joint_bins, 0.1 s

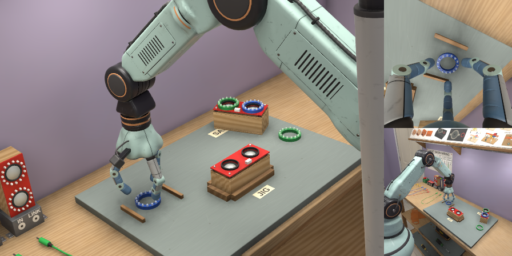R joints -7 40 86 -1 48 16, 558 65 923, 0 0 -100, 99 -16 0, 60, tips 0 -38 147, 33 19 147, -33 19 147. Torso joints 298. Base. Camera -293 697 1628, 65 -59 -48, -71 -70 -8

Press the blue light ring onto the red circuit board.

128 128 128 128 128 128 109 128 128 128 128 128 128 128 128 128 128 128 128 128
